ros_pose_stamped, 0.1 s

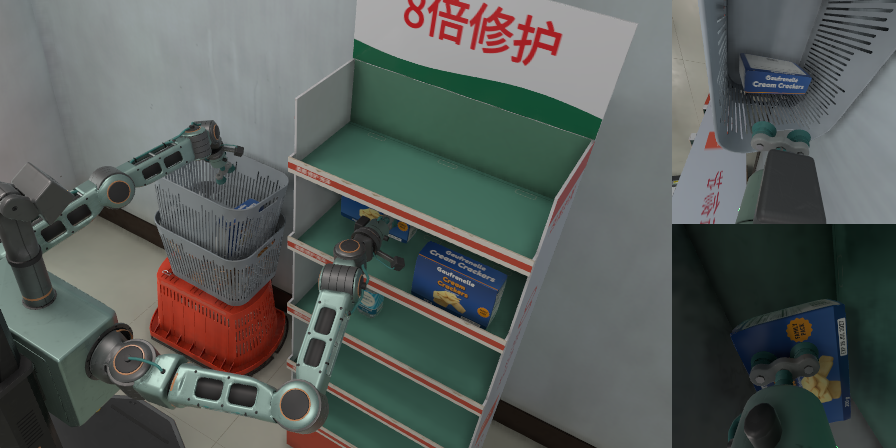R 642 -524 1017, 100 -1 -1, -1 0 -100, 0. L 786 105 772, 33 -7 -94, 95 3 32, 40. Camera -457 -984 1991, 66 37 -65, 52 -85 5
right_pose: {position: {x: 0.6415, y: -0.5238, z: 1.0173}, orientation: {x: -0.499, y: 0.505, z: -0.502, w: 0.494}}
right_gripper: {position: 0.0000}
left_pose: {position: {x: 0.7864, y: 0.1046, z: 0.7722}, orientation: {x: 0.691, y: 0.703, z: 0.090, w: 0.142}}
left_gripper: {position: 0.0400}

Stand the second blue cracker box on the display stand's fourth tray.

right_pose: {position: {x: 0.6497, y: -0.5249, z: 0.9893}, orientation: {x: -0.497, y: 0.504, z: -0.502, w: 0.496}}
left_pose: {position: {x: 0.7856, y: 0.1045, z: 0.7731}, orientation: {x: 0.691, y: 0.703, z: 0.090, w: 0.143}}
